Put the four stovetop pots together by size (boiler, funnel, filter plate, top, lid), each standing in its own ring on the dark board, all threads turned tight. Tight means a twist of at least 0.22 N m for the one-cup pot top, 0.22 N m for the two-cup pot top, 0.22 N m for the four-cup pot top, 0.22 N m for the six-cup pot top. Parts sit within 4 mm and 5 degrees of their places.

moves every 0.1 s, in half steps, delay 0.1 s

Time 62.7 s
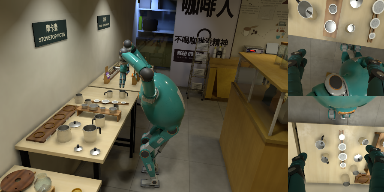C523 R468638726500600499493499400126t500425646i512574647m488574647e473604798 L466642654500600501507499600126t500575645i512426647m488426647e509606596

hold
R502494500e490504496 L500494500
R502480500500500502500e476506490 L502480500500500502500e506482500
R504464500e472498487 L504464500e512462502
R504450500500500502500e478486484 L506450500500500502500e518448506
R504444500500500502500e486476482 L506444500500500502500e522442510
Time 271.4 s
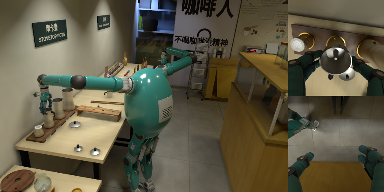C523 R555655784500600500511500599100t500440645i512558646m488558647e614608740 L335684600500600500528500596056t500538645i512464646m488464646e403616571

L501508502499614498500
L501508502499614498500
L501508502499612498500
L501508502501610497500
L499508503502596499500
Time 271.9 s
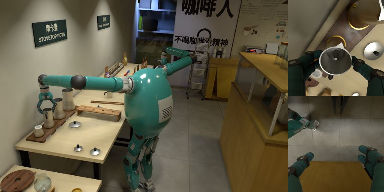C523 R554655784500600500511500599100t500440645i512558646m488558647e614608740 L335684600500600499597501525056t500538645i512464646m488464647e403617571

L499508503500578500500
L501504502500550500500
L501500502499524498500
L499498503
hold
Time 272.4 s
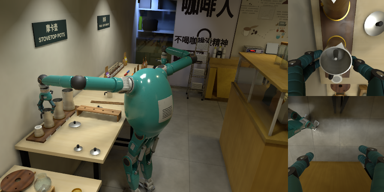C523 R554655784500600500511500599100t500440645i512558646m488558647e614608740 L335684600500600500597500476056t500538645i512464646m488464647e403617571

L500500500500502500500
hold
hold
Lt500481496i500516497m500515497
L500500500500498500500t500493499i500505499m500505499
Lt500501500i500499500m500499500
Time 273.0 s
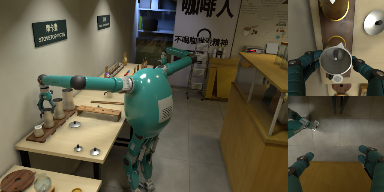C523 R554655784500600500511500599100t500440645i512558646m488558647e614608740 L335684600500600500597500476057t500538645i512464646m488464647e403617571

L500498500500498500500t500502500i500498500m500498500
L500488500500488500500t500503500i500497500m500497500
L500478500500470500500t500504500i500496500m500496500
L500472500500436500500t500505500i500495500m500494500
L500472500500404500500m500496500
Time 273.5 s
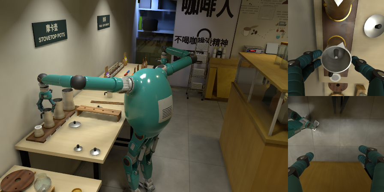C523 R554655784500600500511500599100t500440645i512558646m488558647e614608740 L335681600500600500600500493065t500542645i512460646m488460647e403616571

L500482500500390500500t500502500
L499494498500386500500
L499502498500386500500t500499500
L500502500500386500500
Re499500498 L500502500500386500500e499494503
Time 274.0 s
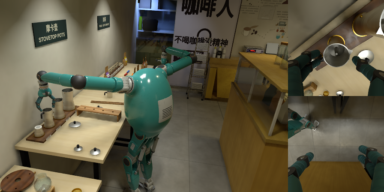C523 R554655784500600500511500599100t500440645i512558646m488558647e614608740 L334677600500600500558500581071t500545645i512457646m488457647e403616571

L500500500500388500500
L500500500498388501500
L502500499498386501500
L502500499500386500500
L502500499500386500500
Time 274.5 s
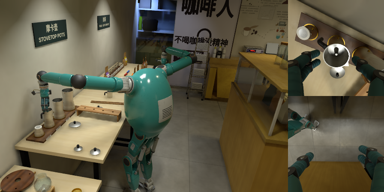C523 R554655784500600500511500599100t500440645i512558646m488558647e614608740 L335678600501600500459500591070t500545645i512457646m488457647e403615571

L500500500500386500500
L500500500500386500500
L500500500500386500500
L502500499500386500500
L500500500500388500500
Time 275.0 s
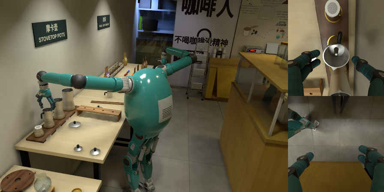C523 R554655784500600500511500599100t500440645i512558646m488558647e614608740 L335677600501600501400501509070t500545645i512457646m488457647e404615571

L500500500498388501500
L501500502498386501500
L501500502500386500500
L500500500500386500500
Re502500499 L500500500500386500500e501492502
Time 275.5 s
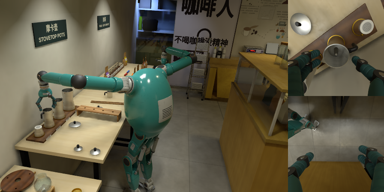C523 R554655784500600500511500599100t500440645i512558646m488558647e614608740 L335677600500600500443500418070t500545645i512457646m488457647e404615571

L498500501500386500500
L499500503501386502500
L501512502500386500500
L500520500500392500500
L500528500500420500500
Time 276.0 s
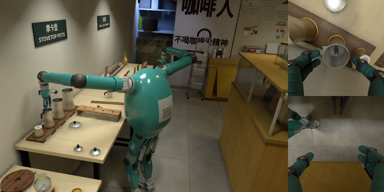C523 R554655784500600500511500599100t500440645i512558646m488558647e614608740 L335679600500600500543500410070t500545645i512457646m488457647e404615571

L500530500500450500500
L500520500500476500500
L500508500500492500500
hold
hold
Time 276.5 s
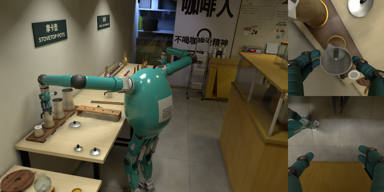C523 R554655784500600500511500599100t500440645i512558646m488558647e614608740 L335684600500600500570500428070t500545645i512457646m488457647e403615571

Lt500495500i500505500m500505500
L500500500500502500500
Lt500495500i500505500m500505500
Lt500495500i500505500m500505500
Lt500501500i500505500m500505500
Lt500501500i500505500m500501500
Lt500494500i500503500m500503500
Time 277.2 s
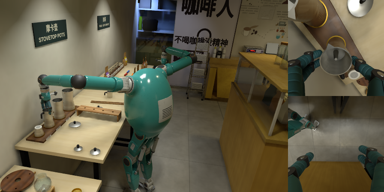C523 R554655784500600500511500599100t500440645i512558646m488558647e614608740 L335684600500600500569500428061t500541645i512463647m488463647e403615571

Lt500483498i500509499m500509499
Lt500474494i500515497m500517497
Lt500474493i500518496m500519496
L500506500500506500500t500474493i500520496m500521496
L500510500500516500500i500521496
L500510500500542500500i500520496
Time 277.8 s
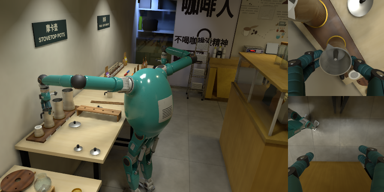C523 R554655784500600500511500599100t500440645i512558646m488558647e614607740 L335684600499600500567500426057t500538645i512464646m488463647e403615571

L499510503500570500500
L499510503499594498500
L499510503499608498500
L501510502499614498500
L501510502499616498500
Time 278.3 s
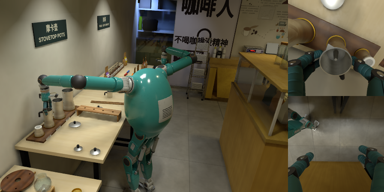C523 R555655784500600500511500599100t500440645i512558646m488558647e614607740 L335684600499600500498500400057t500538645i512464646m488464646e403616571

L501510502499616498500
L501510502499616498500
L501510502500618500500
L501510502500616500500
L501510502499616498500e499500503
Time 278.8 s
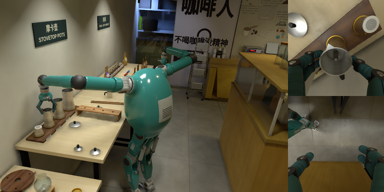C523 R555655784500600500511500599100t500440645i512558646m488558647e614608740 L335684600499600501412500453057t500538645i512464646m488464646e404616571

L501510502499616498500e496500505
L501510502499616498500e496502505
L501510502499616498500e498502504
L503510501499616498500
L503508501500616500500
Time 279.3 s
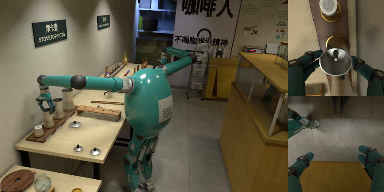C523 R554655784500600500511500599100t500440645i512558646m488558647e614608740 L335684600500600500422500562057t500538645i512464646m488464646e403616571

L502510499500616500500
L501510502499616498500
L501510502499616498500
L502510499499616498500
L502508499499616498500
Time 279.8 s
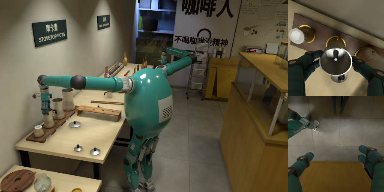C523 R554655784500600500511500599100t500440645i512558646m488558647e614608740 L334685600500600500505500600057t500538645i512464646m488464646e403617571

L502508499499616498500
L502510499499616498500
L502510499499616498500
L502508499499616498500
L502508499499614498500
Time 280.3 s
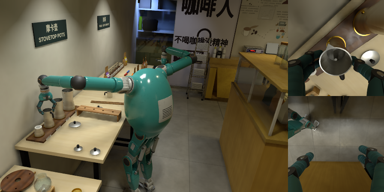C523 R555655784500600500511500599100t500440645i512558646m488558647e614608740 L335685601500600499590501544057t500538645i512464646m488464646e403617571

L502508499499600498500
L502508499502580499500
L500504500502550499500
L500500500499524498500
L500498500
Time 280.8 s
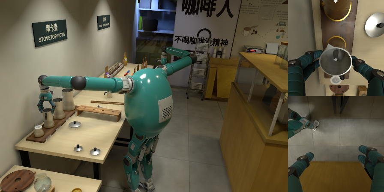C523 R554655784500600500511500599100t500440645i512558646m488558647e614608740 L335685600499600500597501476057t500538645i512464646m488463646e403617571

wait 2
Lt500481496i500515497m500516497
Lt500493499i500505499m500505499
Lt500501500i500499500m500499500
L500498500500498500500t500502500i500498500m500498500
L500488500500488500500t500503500i500497500m500497500
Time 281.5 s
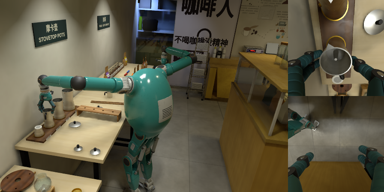C523 R554655784500600500511500599100t500440645i512558646m488558647e614608740 L335684600500600500597500475060t500540645i512463646m488462647e403617571

L500478500500470500500t500503500i500496500m500496500
L500472500500440500500t500505500i500495500m500495500e502486503
L500474500500412500500t500504500
L499482498500398500500t500502500m500498500
L501496497500394500500
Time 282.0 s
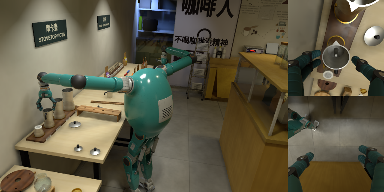C523 R554655784500600500511500599100t500440645i512558646m488558647e614608740 L335678601500600500597500526070t500545645i512458646m488457647e403615571

L499500498500394500500
L499500498500394500500
L500502500500394500500
L500502500498394501500
L500500500498394501500
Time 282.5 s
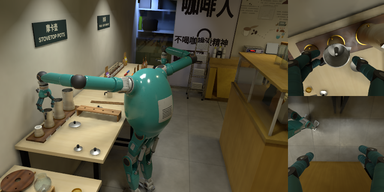C523 R554655784500600500511500599100t500440645i512558646m488558647e614608740 L335678600500600500532500595071t500545645i512457646m488457647e403615571

L500500500500394500500
L500500500500394500500
L500500500500394500500
L500500500500394500500
L502500499500394500500
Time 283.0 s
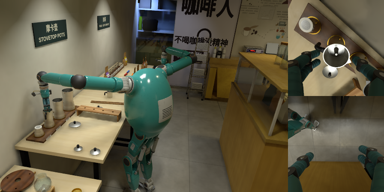C523 R554655784500600500511500599100t500440645i512558646m488558647e614608740 L335678600501600500439500579071t500545645i512457646m488457647e403616571

L502500499500394500500
L500502500500394500500
L500510500500394500500
L501520502500400500500
L501528502500424500500
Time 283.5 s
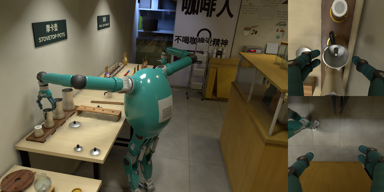C523 R554655784500600500511500599100t500440645i512558646m488558647e614608740 L335680600500600501400500494071t500545645i512457646m488457647e404616571

L500530500500452500500
L500520500500478500500e499498503
Le501494502
hold
L502500499500500500500
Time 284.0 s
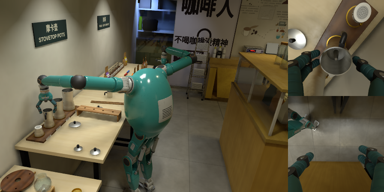C523 R554655784500600500511500599100t500440645i512558646m488558647e614607740 L335684600500600501407500464071t500545645i512457646m488457647e403616571

hold
Lt500495500i500504500m500504500
L498500501i500505500m500505500
Lt500495500i500505500m500505500
Lt500495500i500505500m500505500
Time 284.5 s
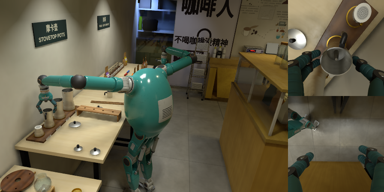C523 R554655784500600500511500599100t500440645i512558646m488558647e614607740 L335684600500600501407500464063t500541645i512461646m488461647e403616571

Lt500499500i500505500m500505500
Li500505500m500505500
Lt500496500i500503500m500503500
Lt500485498i500509499m500509499
Lt500475495i500515497m500515497
Lt500474493i500518496m500518496
L500502500500502500500t500474494i500520496m500520496
L502506499500506500500
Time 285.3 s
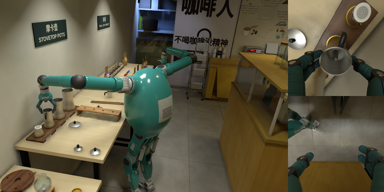C523 R554655784500600500511500599100t500440645i512558646m488558647e614607740 L335685600500600501407500464057t500538645i512464646m488464647e403616571

L502510499500516500500t500475494
L502514499500540500500i500520496
L500516500497566499500
L502520499497588499500
L502522499499602498500
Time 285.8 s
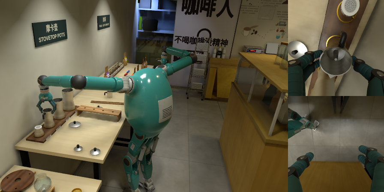C523 R555655784500600500511500599100t500440645i512558646m488558647e614607740 L335685600500600501400500509056t500538645i512464646m488464646e403616571

L501526497499608498500
L501528497499610498500
L501528497499610498500
L501526497499608498500
L501526497499608498500
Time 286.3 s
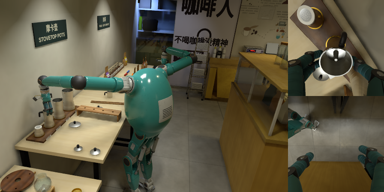C523 R555655784500600500511500599100t500440645i512558646m488558647e614607740 L335686600500600500452499588056t500538645i512464646m488464646e403617571

L501526497499610498500
L501526497499610498500
L499524498498610497500
L499524498498610497500e496500505
L499524498499606498500
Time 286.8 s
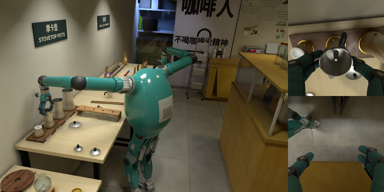C523 R555655784500600500511500599100t500440645i512558646m488558647e614607740 L335686600500600500548500588056t500538645i512464646m488464646e403617571

L499524498499590498500
L499524498499574498500
L499524498499558498500
L499524498499548498500
L499524498499542498500
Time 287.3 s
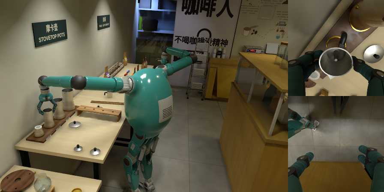C523 R555655784500600500511500599100t500440645i512558646m488558647e614607740 L335686601499600500591501541056t500538645i512465646m488464646e403617571

L499524498499536498500
L499524498499532498500
L499524498499530498500
L499524498499530498500
L499524498499530498500
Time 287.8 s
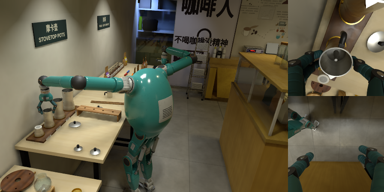C523 R555655784500600500511500599100t500440645i512558646m488558647e614607740 L335686600499600500599501514056t500538645i512465646m488465646e403617571

L499524498499522498500
L499524498499516498500
L497504499500500500500
hold
hold
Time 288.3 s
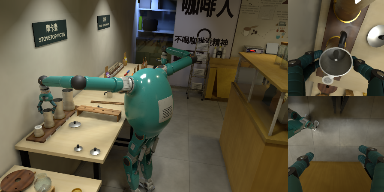C523 R554655784500600500511500599100t500440645i512558646m488558647e614608740 L335686600499600500600501506056t500538645i512465646m488464646e403617571

L497504499
hold
Li500518497
Lt500488498i500509499m500509499
L497502499t500501500i500500501m500500501
Lt500502500i500499500m500499500
L500502500t500502500i500497500m500497500
L500502500t500503500i500496500m500496500
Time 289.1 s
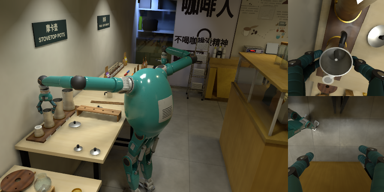C523 R554655784500600500511500599100t500440645i512558646m488558647e614608740 L334686600499600500600501506061t500541645i512463647m488463647e403617571

L500502500500498500500t500506500i500492500m500492500
Lt500507500
Lt500505500
L500496500t500501500
L500484500
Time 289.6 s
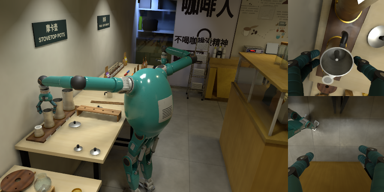C523 R554655784500600500511500599100t500440645i512558646m488558647e614608740 L334685600499600500600501506075t500548645i512455647m488455647e403617571

L500474500m500499500
L500472500
L500478500
hold
L499498498
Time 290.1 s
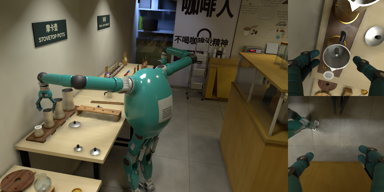C523 R554655784500600500511500599100t500440645i512558646m488558647e614607740 L334679600499600500600501506075t500547645i512455647m488455647e404616571

hold
hold
E507500
E529500
E560500
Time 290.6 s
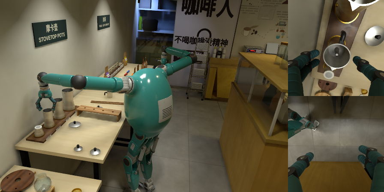C523 R554655784500600500511500599100t500440645i512558646m488558647e614607740 L334679600499600500600501506075t500547645i512455647m488455647e404616571

E586500
E595500
E582500
E552500
hold
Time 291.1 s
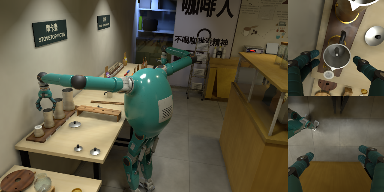C523 R554655784500600500511500599100t500440645i512558646m488558647e614607740 L334679600499600500600501506075t500547645i512455647m488455647e404616571

hold
hold
hold
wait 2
L506472508t500498500i500501500m500501500
L515446520t500495500i500504500m500504500
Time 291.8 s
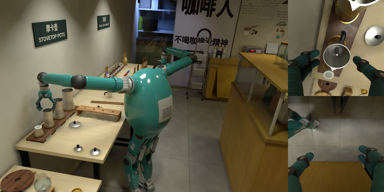C523 R554655784500600500511500599100t500440645i512558646m488558647e614607740 L334679600499600500600501507074t500547645i512455647m488455647e404615571

L533440541500502500500t500499500i500501500m500501500
L552450565500506500500t500499500m500501500
L562464580500510500500
L566480586500514498500
L568490588500518498500
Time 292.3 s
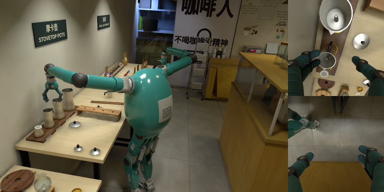C523 R554655784500600500511500599100t500440645i512558646m488558647e614607740 L346666616498600500600502501070t500544645i512457647m488457647e406612569

L570494588500520498500
L570494586500522498500
L568494588500524498500
L565496590500524500500e473504535
L563502592500522500500e469508543
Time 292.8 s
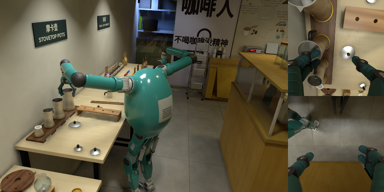C523 R554655784500600500511500599100t500440645i512558646m488558647e614607740 L367664642499600500598501479070t500544645i512457647m488457647e401613576

L563506592502522498500
L561510592502522498500
L557514594500524500500
L555516597500524500500
L555520597500522500500
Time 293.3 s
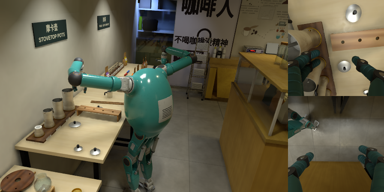C523 R554655784500600500511500599100t500440645i512558646m488558647e614607740 L381666665499600500592501460070t500544645i512457647m488457647e391619594

L553522595500522498500e472516591
L551524595500524500500
L549526597500524500500
L547526597502522500500
L549528597502522500500
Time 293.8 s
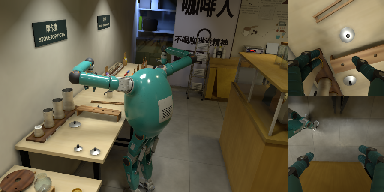C523 R554655784500600500511500599100t500440645i512558646m488558647e614608740 L395673691500600500581500442070t500544645i512457647m488457647e386624620

L547530597500522500500
L545532597500524500500
L545532597500524500500
L543534597502522500500
L543534597502522500500
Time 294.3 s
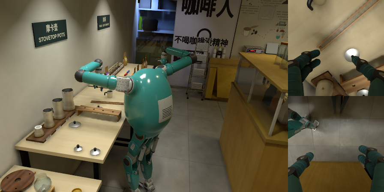C523 R554655784500600500511500599100t500440645i512558646m488558647e614608740 L408681717500600499567499426070t500544645i512457647m488457647e390630648

L543534597500522500500
L541536597500522502500
L541538597502518502500
L539536593502512500500
L534532587502508500500
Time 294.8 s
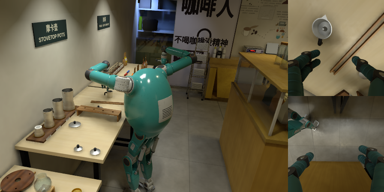C523 R554655784500600500511500599100t500440645i512558646m488558647e614608740 L419691743500600499552499415070t500544645i512457647m488457647e405635673

L524524563
L515514538
L506506516502500500500
L500502504
hold
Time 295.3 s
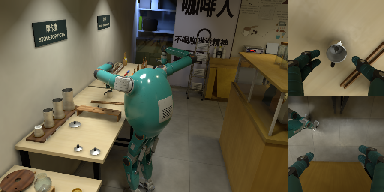C523 R554655784500600500511500599100t500440645i512558646m488558647e614608740 L424696755500600500550500413070t500544645i512457647m488457647e414636681

hold
L502510498500496500500t500496500i500504500m500504500
L502522498500492500500t500495500i500505500m500505500
L502534498500490500500t500495500i500505500
L500538500500490500500t500495500i500505500m500505500
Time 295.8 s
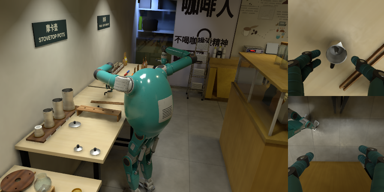C523 R554655784500600500511500599100t500440645i512558646m488558647e614608740 L424699755500600500553500415064t500541645i512460647m488460647e414639681

L500532500t500495500i500505500m500505500
L500524500t500495500i500505500m500505500
Lt500495500i500505500m500505500
Lt500496500i500505500m500505500
Lt500495500i500505500m500505500
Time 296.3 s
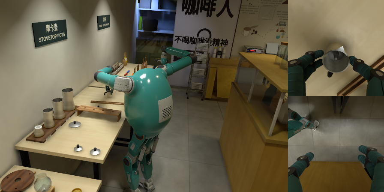C523 R554655784500600500511500599100t500440645i512558646m488558647e614608740 L424706755500600500556500417051t500535645i512466647m488466647e414641681

Lt500501500i500501500m500505500
L500500500t500492499i500506499m500506499
Lt500482496i500513497m500512497
Lt500474492i500518495m500517495
Lm500518495
L500498500t500475492i500519495m500520495
L498486498
